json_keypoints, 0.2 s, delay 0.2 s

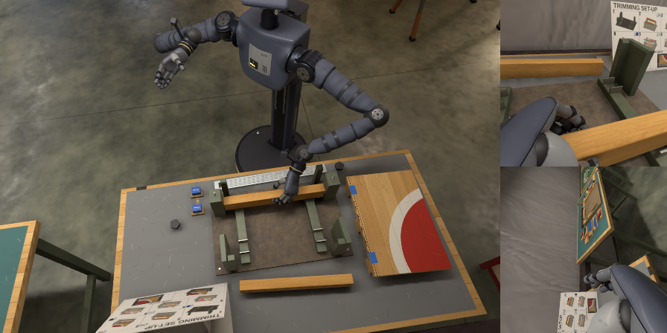R 498 -131 516, 67 74 9, 71 -59 -39, 96, tips 15 -12 123, 21 106 124, 4 106 125, -13 107 122, -28 104 102. L 496 368 110, 47 -47 -75, -69 -72 1, 32, tips 15 -25 124, 20 -72 126, 4 -72 125, -13 -73 121, -27 -72 109. Base. Camera 979 695 1339, -37 -35 -86, -63 78 -5
{"right": {"points": [417.6, -219.6, 505.8, 456.8, -96.4, 538.5, 538.7, -165.2, 493.7], "thumb": [14.9, -12.1, 123.1], "index": [21.1, 105.7, 124.2], "middle": [4.0, 106.3, 125.3], "ring": [-12.5, 106.7, 121.6], "little": [-28.2, 104.4, 102.2]}, "left": {"points": [439.7, 424.4, 199.9, 478.4, 349.7, 110.4, 514.5, 387.2, 109.9], "thumb": [15.3, -24.9, 124.1], "index": [20.5, -71.8, 125.5], "middle": [3.9, -72.2, 125.3], "ring": [-12.7, -72.5, 120.8], "little": [-27.2, -72.5, 109.0]}, "base": [0.0, 0.0, 0.000]}

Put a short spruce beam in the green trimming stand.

{"right": {"points": [417.2, -219.7, 505.9, 456.4, -96.6, 538.7, 538.3, -165.4, 493.9], "thumb": [14.9, -12.0, 123.1]}, "left": {"points": [439.2, 424.1, 180.6, 483.1, 354.8, 91.1, 508.9, 381.5, 90.8], "thumb": [18.4, -55.3, 112.7], "index": [20.5, -52.3, 120.2], "middle": [3.8, -62.8, 122.9], "ring": [-12.5, -69.8, 120.3], "little": [-27.2, -72.0, 108.9]}, "base": [-0.1, 0.0, 0.000]}
